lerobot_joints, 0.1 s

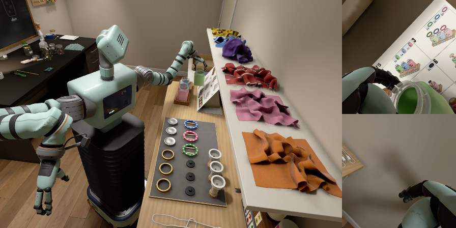R joints 112 117 -84 127 -145 126 -136, 359 -459 322, 0 0 -100, 50 -87 0, 81, tips 13 -10 103, 18 89 104, 3 90 105. L joints -1 59 88 84 95 -135 24, 170 760 239, 9 4 -99, -84 -54 -10, 58, tips 14 -5 104, 20 -76 105, 5 -75 105. Torso joints 253. Base. Camera 758 -533 852, -42 67 -61, 81 58 7
{"right_j1.pos": 112.5, "right_j2.pos": 116.8, "right_j3.pos": -83.8, "right_j4.pos": 127.2, "right_j5.pos": -145.4, "right_j6.pos": 125.6, "right_j7.pos": -136.1, "right_grip.pos": 100, "right_thumb_x.pos": 12.6, "right_thumb_y.pos": -10.3, "right_thumb_z.pos": 103.3, "right_index_x.pos": 17.8, "right_index_y.pos": 89.0, "right_index_z.pos": 104.3, "right_middle_x.pos": 3.4, "right_middle_y.pos": 89.6, "right_middle_z.pos": 105.3, "left_j1.pos": -0.6, "left_j2.pos": 59.1, "left_j3.pos": 87.9, "left_j4.pos": 83.6, "left_j5.pos": 95.2, "left_j6.pos": -134.8, "left_j7.pos": 23.9, "left_grip.pos": 72, "left_thumb_x.pos": 14.0, "left_thumb_y.pos": -4.5, "left_thumb_z.pos": 104.5, "left_index_x.pos": 20.3, "left_index_y.pos": -75.8, "left_index_z.pos": 105.4, "left_middle_x.pos": 5.3, "left_middle_y.pos": -75.1, "left_middle_z.pos": 105.2, "t1.pos": 252.5, "forward.pos": 0.0, "left.pos": 0.0, "turn_left.pos": 0.0}

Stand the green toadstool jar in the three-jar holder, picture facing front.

{"right_j1.pos": 112.4, "right_j2.pos": 116.8, "right_j3.pos": -83.9, "right_j4.pos": 127.2, "right_j5.pos": -145.4, "right_j6.pos": 125.4, "right_j7.pos": -136.0, "right_grip.pos": 100, "right_thumb_x.pos": 12.6, "right_thumb_y.pos": -10.3, "right_thumb_z.pos": 103.3, "right_index_x.pos": 17.8, "right_index_y.pos": 89.0, "right_index_z.pos": 104.3, "right_middle_x.pos": 3.4, "right_middle_y.pos": 89.6, "right_middle_z.pos": 105.3, "left_j1.pos": -1.2, "left_j2.pos": 60.7, "left_j3.pos": 94.4, "left_j4.pos": 74.2, "left_j5.pos": 85.5, "left_j6.pos": -128.9, "left_j7.pos": 11.4, "left_grip.pos": 54, "left_thumb_x.pos": 15.6, "left_thumb_y.pos": -30.8, "left_thumb_z.pos": 101.4, "left_index_x.pos": 19.2, "left_index_y.pos": -62.9, "left_index_z.pos": 105.4, "left_middle_x.pos": 5.3, "left_middle_y.pos": -63.2, "left_middle_z.pos": 103.7, "t1.pos": 252.8, "forward.pos": 0.0, "left.pos": 0.0, "turn_left.pos": 0.0}
